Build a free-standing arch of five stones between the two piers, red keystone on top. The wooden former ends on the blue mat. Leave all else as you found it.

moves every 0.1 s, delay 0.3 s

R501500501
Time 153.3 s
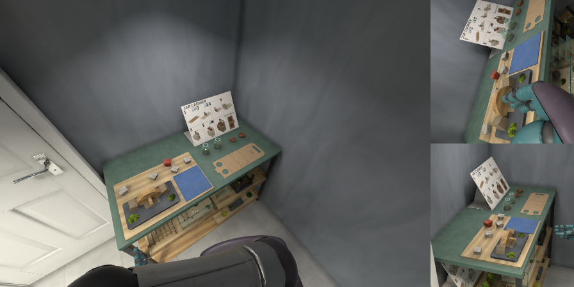C545 R425653268423505563562530573096t515488623i521606624m504606625r487607622l472604602e468566245

hold
Ri501500500r500489501l500498501
R501499500i502500500m501500500r500458494l502476507
Ri502500500m502500500r502437467l506446496
R501499500m502500500r503449447l507439468
Rr502477457l505461455
Rl501489465
Rr500500496l500500486
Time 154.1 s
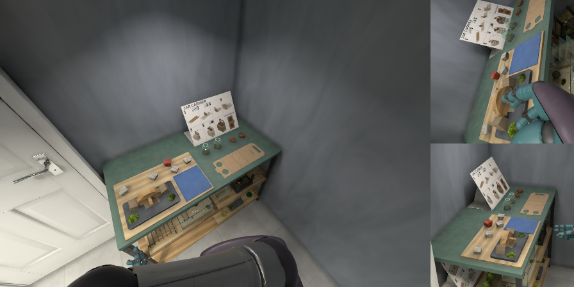C545 R425653268423505564562530573096t515488623i523605624m505606625r488562613l474577609e468566245

Rr500500498l501500497
R501500502r500500498l501500498
R500501505498501502500r500500498
R498503511496502505500r500500498
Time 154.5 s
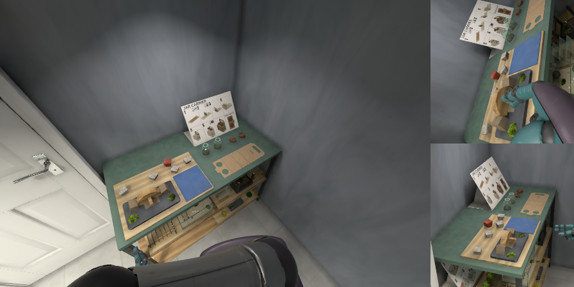C545 R425653268423505564562530573096t515488623i523606624m506606625r490539570l478538563e468566245

R496506519492504509500r500500498l500500498e501497506
R495509527489506512500e502495507
R494510535486508516500e503493510
R494512542484510520500r500501499l500501499e504492514
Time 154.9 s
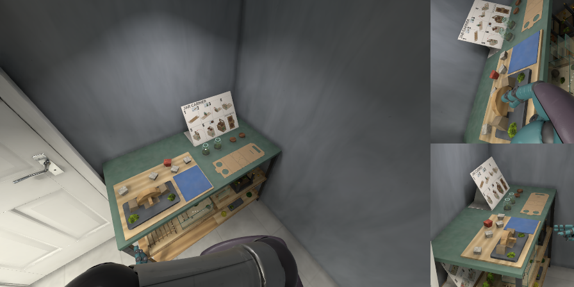C545 R425653269424505564562533571096t515488623i523606624m506606625r490539568l479538562e468566246

R494513549481513523500e505491517
R495515554479515526500e506490518
R496514559477517529500e507488520
R499514562475520532500e508487521
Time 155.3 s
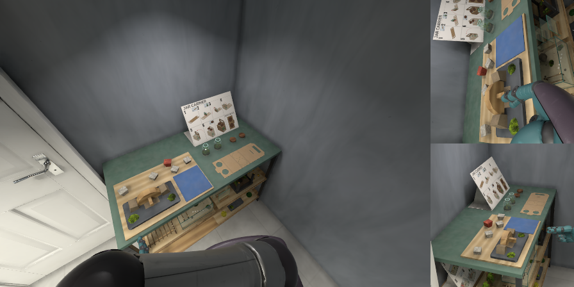C545 R423657281429502571560554559096t515488623i523606624m506606625r490540567l479539560e469564250

R502513564474522534500e510487522
R505511564473524535500e512487522
R508508563473525536500e513487522
R511505561473526537500e514486522
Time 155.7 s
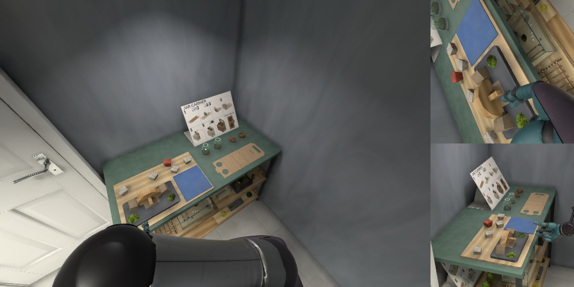C545 R421662302445500584544585529096t515488623i523606624m506606625r490540566l479539559e471560256

R513502558473527537500e514487521
R515499553473528536500e514488520
R516495548474527535500e515489518
R518492543475526533500e515490516
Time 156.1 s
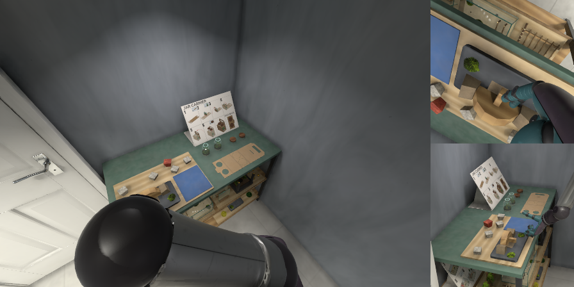C545 R425667327474514596498599485096t515488623i523606624m506606625r490540566l479539559e476554265

R519489538477524530500e514491515
R518486533478522528500e514491513
R517485528481520526500e512493511
R516485522483517522500e511494509
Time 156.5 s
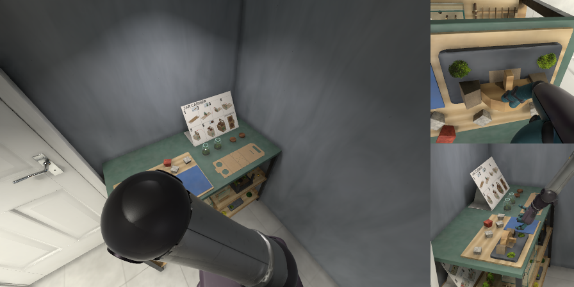C545 R430666342494535593456583466096t515488623i523606624m506606625r490540566l479539559e480551270

R514486517485514519500e509495507
R511487513488511515500e507496506
R509490510491508511500e505497504
R507493506494506507500e503498503
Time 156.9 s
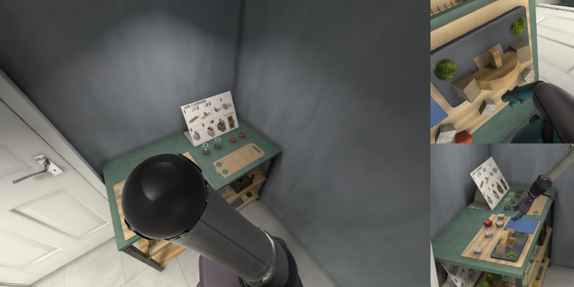C545 R436663353502557582424554464096t515488623i523606624m506606625r490540566l479539559e485548274

R504495503497503504500
hold
hold
hold
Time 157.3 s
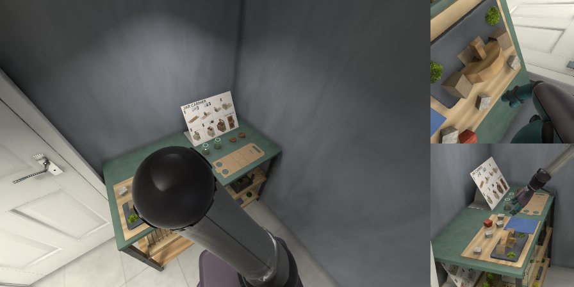C545 R439659357501567574413537468096t515488623i523606624m506606625r490540566l479539559e487547276

hold
hold
R502499498
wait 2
R502499499
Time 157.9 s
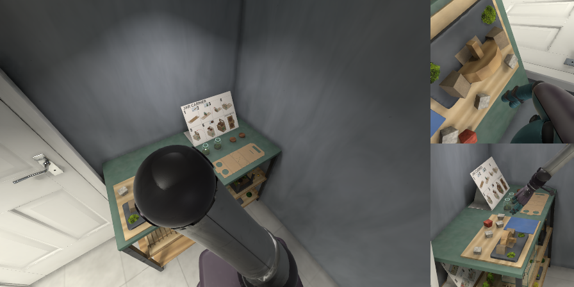C545 R440659357501568573412536468096t515488623i523606624m506606625r490540566l479539559e487547276

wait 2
R503502505500499501500t500508501i500489501m500492500
R506506512500498502500t500512501i500485501m500488500
R511514525499497504500t500513501i501487500m500488500
R515520535498495506500t500505500i501496500m500495500
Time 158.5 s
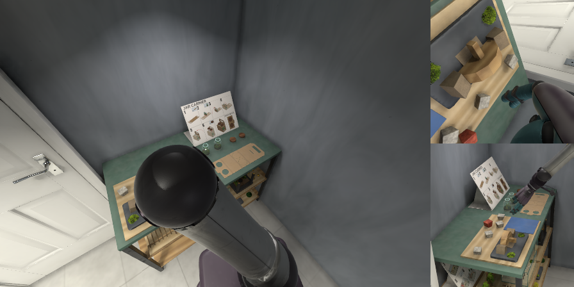C545 R440659357501568573412536468096t515488623i523605624m506606625r490540566l479539559e488547276

R518525544498493508500t500505500i500498500m500495500
R519527547498491509500t500504500i500498500m500498500
R520527548497490510500t500511501i499494500m500495500r500500498l500500499
R520527548497489511500t500504500i500498500m500498500r500500499l501500500e496541562
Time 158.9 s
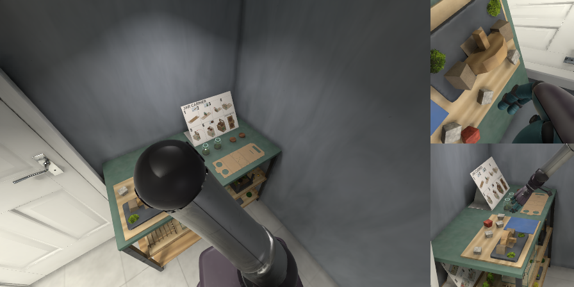C545 R443664366494569572412531464076t515501624i524591625m506594625r490540566l479539559e484551283

R520528547497489512500t500498500i500502500r500500501l500500501
R520529547497489511500r500500501
R519530547497490511500
R518530546497491510500t500499500
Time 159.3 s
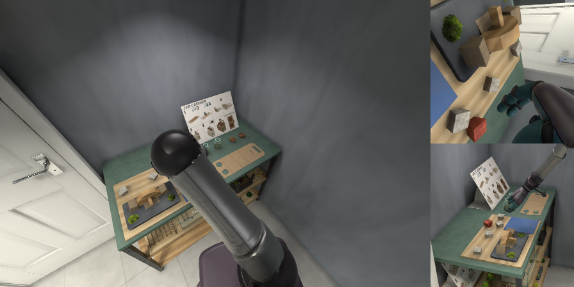C545 R449675385475570567415517450066t515507625i524587625m506590625r490540566l479539559e480567308

R515530541498492509500
R511528534499493507500
R506523523499495505500
R503516514
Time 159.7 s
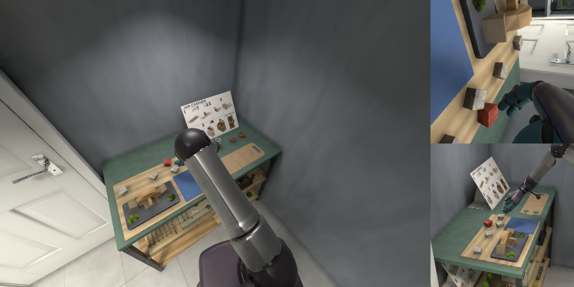C545 R454685400461569561419506441071t515504625i524590625m506590625r490540566l478539560e484580324

R501508506500499502500
hold
hold
hold
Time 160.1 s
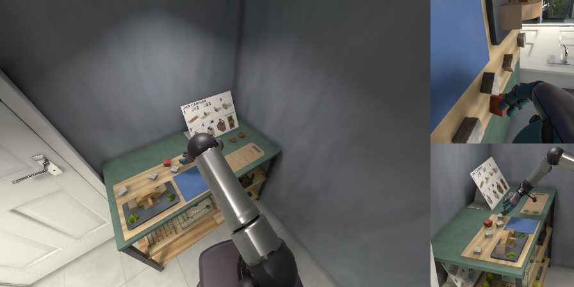C545 R455693408453567557423500437071t515504625i524590625m506590625r490540566l478539560e489594335

R497509504t500504500i500495500m500495500
R494519508
R493525510t500504500i500495500m500495500
R494522508t500504500i500495500m500495500
R496515505i500495500m500495500
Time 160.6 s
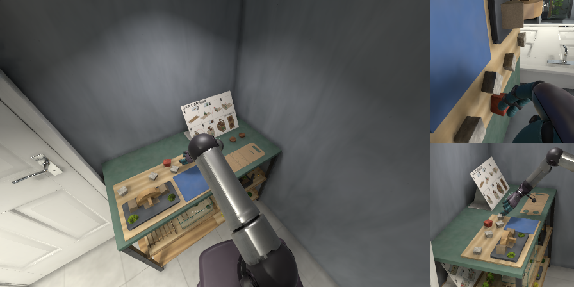C545 R455695409453567557423500437066t515506625i524587625m506587625r490540566l478539560e490598337

R498509503t500503500i500495500m500495500
R500505501t500504500i500495500m500495500
Rt500504500i500495500m500495500
Rt500504500i500495500m500495500
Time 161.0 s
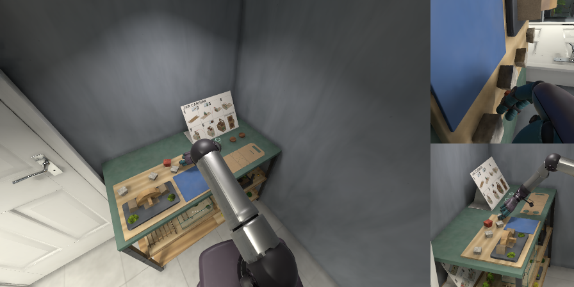C545 R452702412453567557423500437057t515510625i524582625m506582625r490540566l478539560e490604339

Rt500504500i500495500m500495500
Rt500504500i500495500m500495500
Rt500505500i500495500m500495500
Rt500505500i500495500m500495500
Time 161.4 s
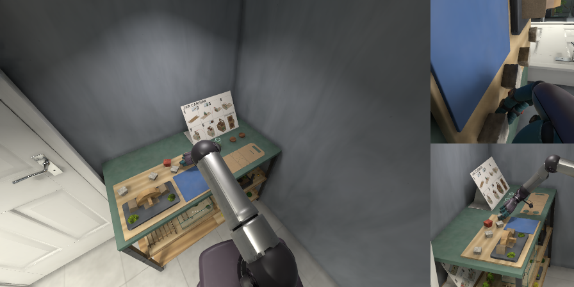C545 R452704412453567557423500437047t515514625i524576625m506575625r490540566l478539560e490605339

Rt500505500i500498500m500498500
R501494499t500505499i500498499m500498499l501500499
R500487497t501511498i499495499m500495498r500500497l501500498
R497478492497504501500t501516496i499492498m500492497l501500497
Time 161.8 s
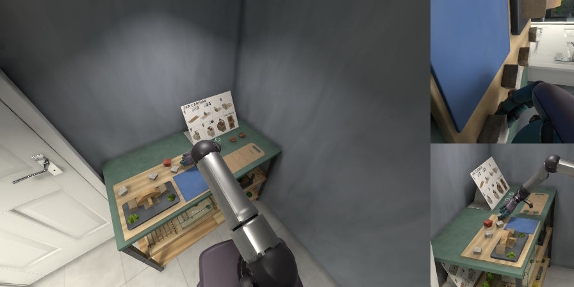C545 R452704412453567557423500437037t515518625i524570626m506570626r490540566l478539560e490605339

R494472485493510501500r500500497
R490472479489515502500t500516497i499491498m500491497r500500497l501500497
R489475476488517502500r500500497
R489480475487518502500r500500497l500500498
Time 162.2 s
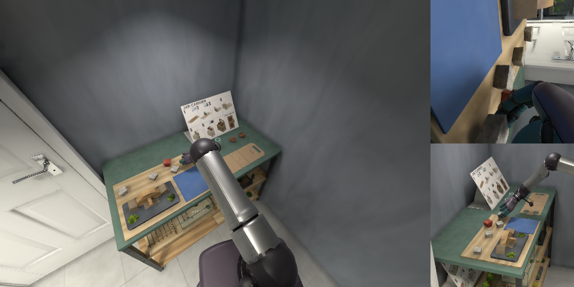C545 R452699411454568557421498439035t516520624i524570625m506570625r490540564l479539557e490602338

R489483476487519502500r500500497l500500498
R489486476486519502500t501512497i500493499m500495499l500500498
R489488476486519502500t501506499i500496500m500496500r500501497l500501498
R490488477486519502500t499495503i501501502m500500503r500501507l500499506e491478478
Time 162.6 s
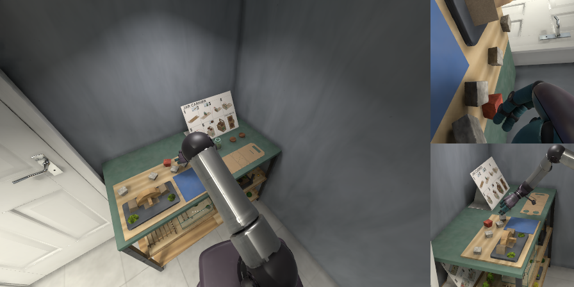C545 R448691403465575555410489458018t515531623i523564624m506563623r490540560l479540555e486589331

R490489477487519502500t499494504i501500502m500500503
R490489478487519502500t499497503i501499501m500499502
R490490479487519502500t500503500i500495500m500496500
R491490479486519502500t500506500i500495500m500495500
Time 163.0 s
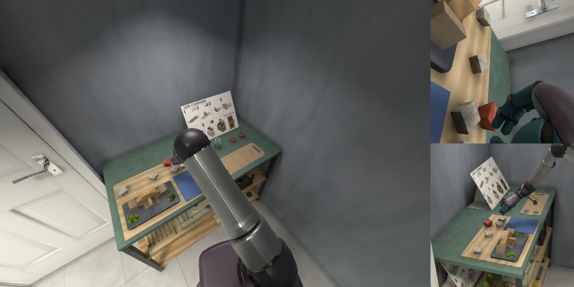C545 R444687393476585548403481486013t515532624i524561625m506560625r490540564l479539558e483578322

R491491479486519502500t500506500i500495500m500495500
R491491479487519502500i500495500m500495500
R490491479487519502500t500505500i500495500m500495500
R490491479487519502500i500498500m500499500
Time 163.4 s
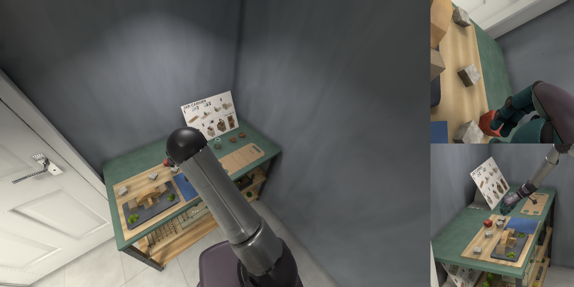C545 R441684387484591539403478509005t515536624i524556626m506556625r490541566l479539560e482572316

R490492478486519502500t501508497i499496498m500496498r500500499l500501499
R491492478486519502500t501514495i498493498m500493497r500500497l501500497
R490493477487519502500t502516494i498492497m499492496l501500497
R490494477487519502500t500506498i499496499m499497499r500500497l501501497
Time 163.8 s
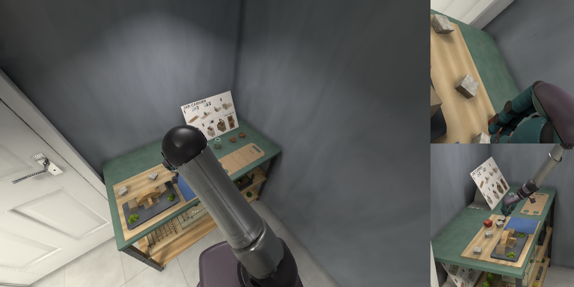C545 R437682379489596527409480535000t515541625i524552626m506552626r490541566l479539560e482566310

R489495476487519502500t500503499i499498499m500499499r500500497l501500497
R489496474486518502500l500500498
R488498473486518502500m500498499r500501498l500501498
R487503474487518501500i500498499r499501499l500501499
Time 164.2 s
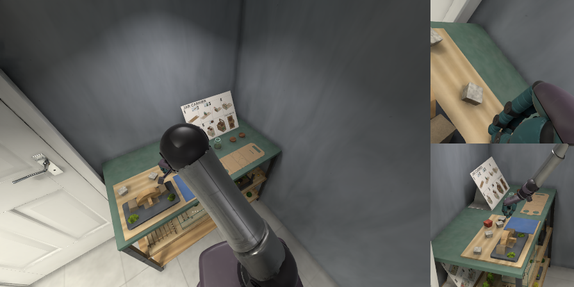C545 R434680371491599512421486559000t515543624i524550625m506550625r490541562l479540556e484561305

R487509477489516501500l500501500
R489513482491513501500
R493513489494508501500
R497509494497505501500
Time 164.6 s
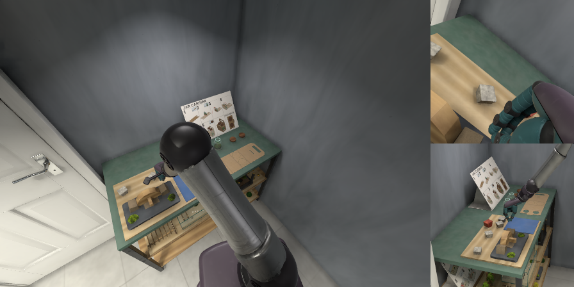C545 R429680361490600498436496577000t515543624i524551625m506551625r490541560l479540554e485558303

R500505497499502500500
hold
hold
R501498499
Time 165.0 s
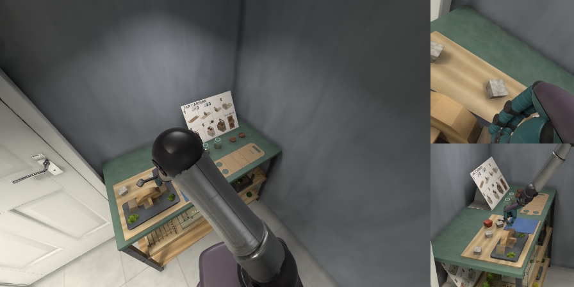C545 R426684357489599492444501583000t515543624i524551625m506551625r490541560l479540554e481560301

R504493501t500499500i500502500m500503500r500500501l501500501
R509488504500501502500t500482502i502517502m501517502r500500502l500500502
R522486510501505505500t500469501i501535501m501533501r500498503
R534488516502510509500t500465500i500529500m500534500r500498504l500500502e501493491
R541491519502513511500i498522498r500499503e495497490
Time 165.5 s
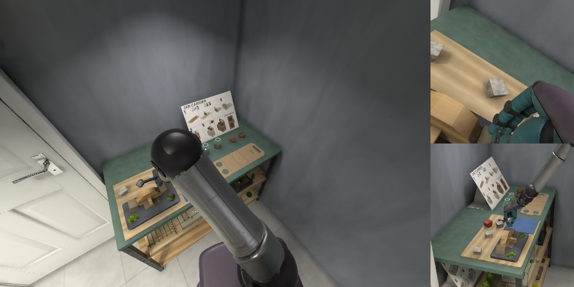C545 R427684357489599492445501583000t515542624i524551625m506551625r490541560l479541555e481560301

R542495520503515512500l500500502e493502494
R541498520503515513500r500501501e494505500
R539499519503516513500r500501501e495507505
R538500518503516513500l500499501e496508509
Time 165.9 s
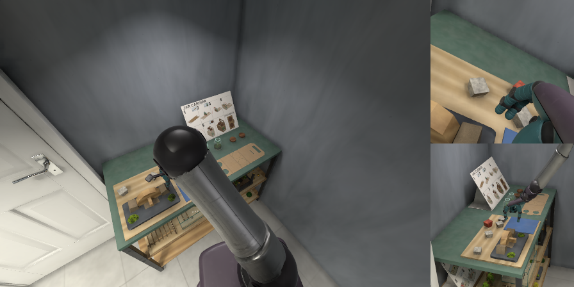C545 R436680362480598495453495588063t515508625i525584626m506587626r490539565l478540557e483558299

R537500517503516513500e497509512
R537501517503515513500e499511515
R537501517503515513500l501499501e501511517
R539501517503515513500e503512520
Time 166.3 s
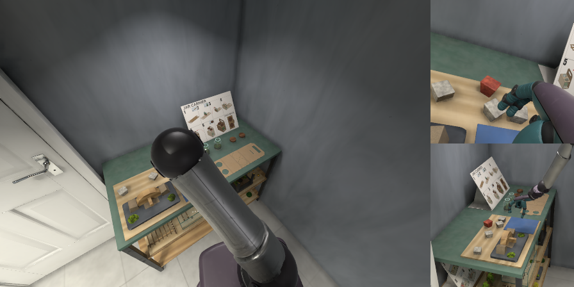C545 R450680371462593505475485596070t515504624i524589625m506589626r490540566l478540559e481561301

R540501518503515513500e505513523
R540501518502514512500e507513524
R537502517502512510500
R529501514501509508500
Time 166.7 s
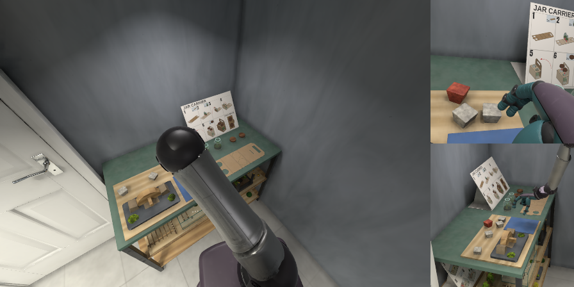C545 R461680377452586514493480598070t515504624i524589625m506589626r490540566l479539560e482563306

R521501509501506505500
R511500505
hold
hold
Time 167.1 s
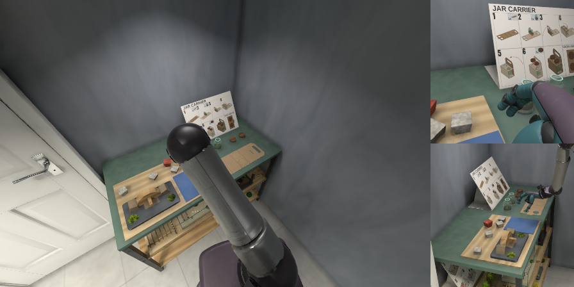C545 R474680383444579524511478597070t515504624i524589625m506589626r490540566l479539560e484567314

hold
R498500501500499498500
R493500503500499495500
R486501506500497490500
R481501508501496485500
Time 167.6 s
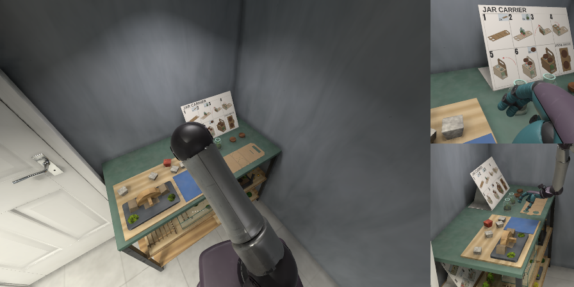C545 R476681385443578526514478597070t515504624i524589625m506589626r490540566l479539560e485568316

R478501509501494482500
R478501510501494480500
R479501509500494480500
R480501509500494479500
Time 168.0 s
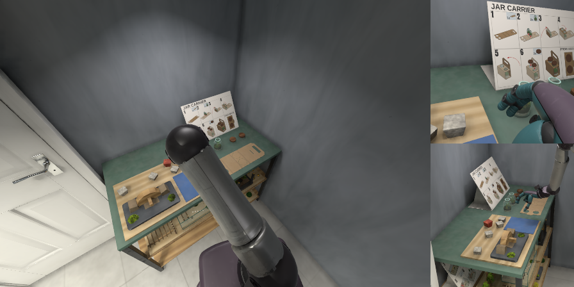C545 R472681387450583525509477597070t515504624i524589625m506589626r490540566l479539560e482568312

R481502508500494479500
R481502508501494479500
R481502507501494480500
R481502507501494480500
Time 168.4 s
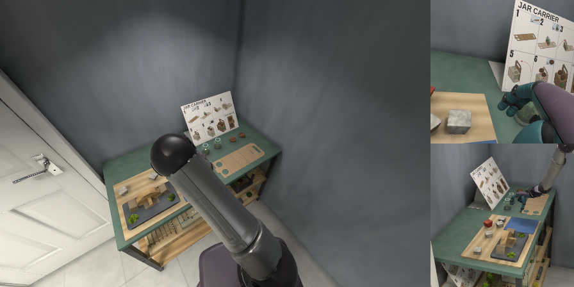C545 R464683391473594522493476597070t515504624i524589625m506589626r490540566l479539560e474570304

R482502507500494480500
R482502507500494480500
R482502507501493480500
R481503507501493480500
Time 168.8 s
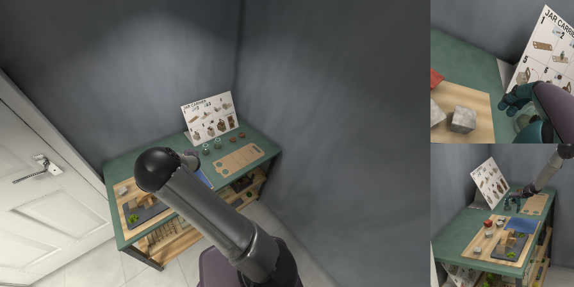C545 R458684394496598521480479596070t515504624i524589625m506589626r490540566l479539560e466575298

R481504508501494479500
R481505508501494479500
R481507509501494480500
R481509509500494480500
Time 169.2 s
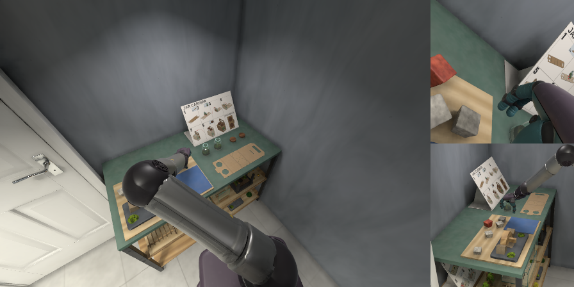C545 R453685396516596522469484594070t515504624i524589625m506589626r490540566l479539560e462580295

R483512509500494482500e492527508
R487514507500495484500e494525509
R493513505501496488500
R498510503501497492500
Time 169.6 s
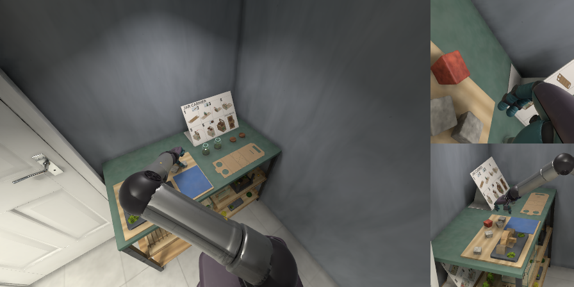C545 R447687400538589524459493591070t515504624i524589625m506589626r490540566l479539560e457589294

hold
hold
hold
R501499499500500500500
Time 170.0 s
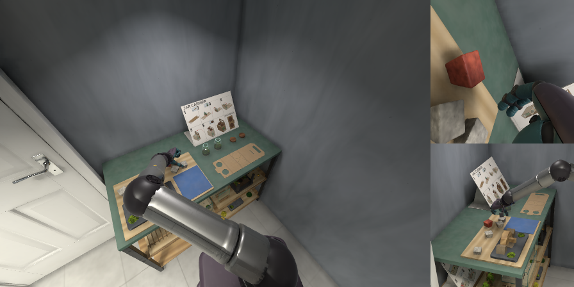C545 R444692402551582527454500589070t515504624i524589625m506589626r490540566l479539560e455597296

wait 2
R505510501t500505500i500494500m500495500
R508521502
R510527503i500494500m500495500
R509524503t500504500i500495500m500495500
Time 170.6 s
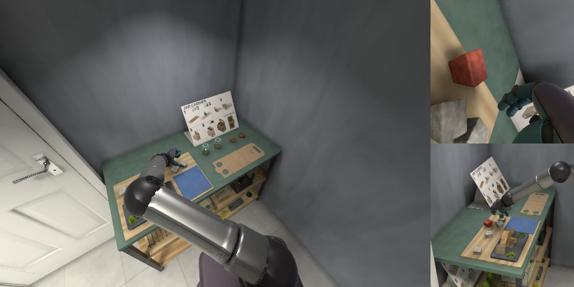C545 R444693402552581528453500588069t515505624i524588625m506588626r490540566l479539560e455598297

R507517502t500504500i500495500m500495500
R505511501t500504500i500495500m500495500
Rt500504500i500495500m500495500
Rt500504500i500495500m500495500
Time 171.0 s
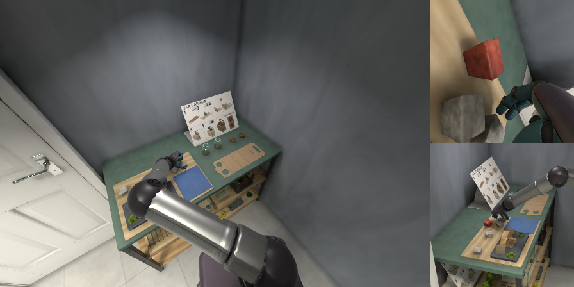C545 R446702404552581527453500588057t515510624i524581625m506582626r490540566l479539560e454603298

Rt500504500i500495500m500494500
Rt500504500i500495500m500494500
Rt500504500i500500501m500494500
Rt500505500i500501500m500494500
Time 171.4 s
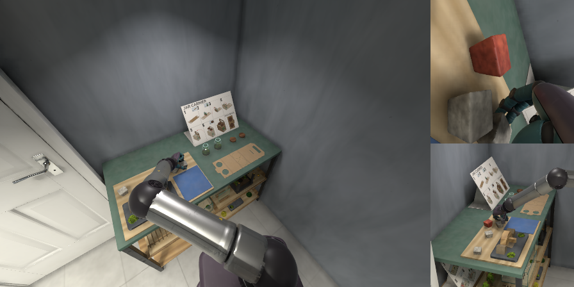C545 R447704404552581527453500588045t515515624i524575625m506575626r490540566l479539560e454606299

Rt500505500i500502500m500499500
R501498499t500503500i500496500m500498499
R501492499t500508499i499493499m500495498r500500498l500501498
R500482498t501514497i499491498m500491497r500500497l501500497
R499466492499500503500t501516497i499492498m500491497l501500497
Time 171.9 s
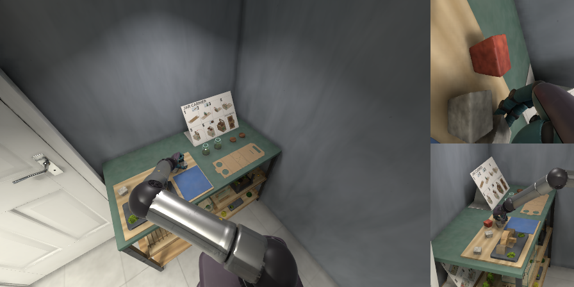C545 R447704404552581528453500588039t515519625i524574626m506571626r490540566l479539560e454606299

R496453485497499506500t501517496i500492498m500490497r500500497l501500497
R494451477494499511500r500500497
R493456471491498515500l500500498
R493466468488498518500r500500497l500500498
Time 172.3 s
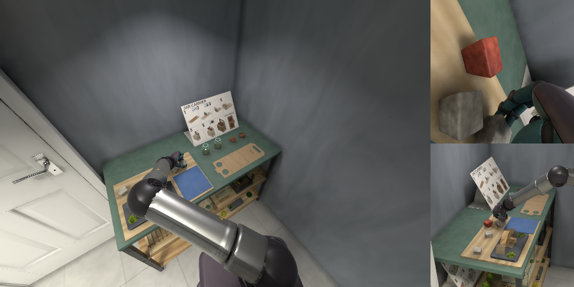C545 R447699403551581527453500588035t516520624i523570625m506570625r490540564l479539557e455601297

R492472467488498520500
R491477467488498520500r500501497l500501498
R490480467488498520500
R490483468487498520500
